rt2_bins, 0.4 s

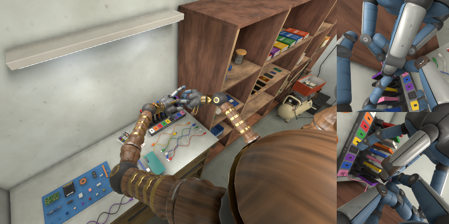R 740 -148 270, 83 34 -45, 55 -28 79, 0, tips 0 33 117, 10 0 176, 1 -8 152, -10 0 176. L 741 -143 249, 13 -89 -43, -98 -17 5, 6, tips 0 13 162, 115 0 177, 0 -13 161, -116 0 177. Base. Camera 138 368 1020, 55 -38 -74, -59 -80 -3

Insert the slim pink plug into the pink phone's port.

0 128 128 128 128 128 128 255 128 128 128 128 128 128 128 128 128 128 128 128 128 128 128 128 128 128 244 128 137 135 128 128 128 129 112 140 128 128 128 128 128 128
